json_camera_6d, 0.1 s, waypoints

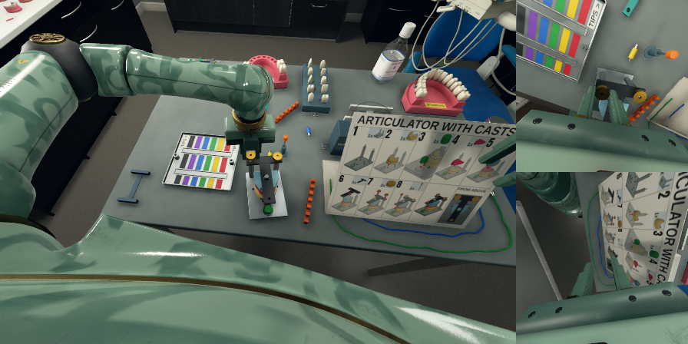R 386 -5 334, 0 50 86, -1 -86 50, 32. L -19 -47 556, -1 50 87, 100 -7 5, 24. Base. Head 15 60. Camera 592, 0 -50 -87
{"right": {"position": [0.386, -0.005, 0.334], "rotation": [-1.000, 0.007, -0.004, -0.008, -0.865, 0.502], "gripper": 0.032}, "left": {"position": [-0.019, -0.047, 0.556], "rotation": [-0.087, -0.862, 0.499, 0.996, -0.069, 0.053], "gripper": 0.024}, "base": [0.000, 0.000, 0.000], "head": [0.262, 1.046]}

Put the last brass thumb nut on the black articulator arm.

{"right": {"position": [0.386, -0.005, 0.334], "rotation": [-1.000, 0.007, -0.003, -0.008, -0.865, 0.502], "gripper": 0.032}, "left": {"position": [-0.019, -0.046, 0.557], "rotation": [-0.075, -0.863, 0.499, 0.997, -0.062, 0.042], "gripper": 0.018}, "base": [0.000, 0.000, 0.000], "head": [0.255, 1.031]}
